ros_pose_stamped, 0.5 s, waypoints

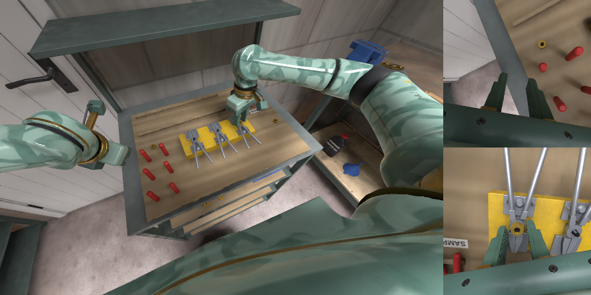R 499 -233 75, 0 0 -100, -38 93 0, 29. L 473 168 121, 50 3 -87, -51 -80 -32, 30. Base. Camera 156 -25 482, 52 -20 -83, -36 -93 0
right_pose: {position: {x: 0.4986, y: -0.2327, z: 0.0748}, orientation: {x: 0.193, y: -0.981, z: -0.001, w: 0.001}}
right_gripper: {position: 0.0289}
left_pose: {position: {x: 0.4733, y: 0.1683, z: 0.1214}, orientation: {x: -0.917, y: 0.304, z: -0.240, w: 0.097}}
left_gripper: {position: 0.0301}
base: {forward: 0.0000, left: 0.0000, turn_left: 0.000}

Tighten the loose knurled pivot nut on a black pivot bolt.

right_pose: {position: {x: 0.4990, y: -0.2326, z: 0.0737}, orientation: {x: 0.190, y: -0.982, z: -0.001, w: 0.001}}
right_gripper: {position: 0.0109}
left_pose: {position: {x: 0.4734, y: 0.1684, z: 0.1213}, orientation: {x: -0.917, y: 0.304, z: -0.240, w: 0.097}}
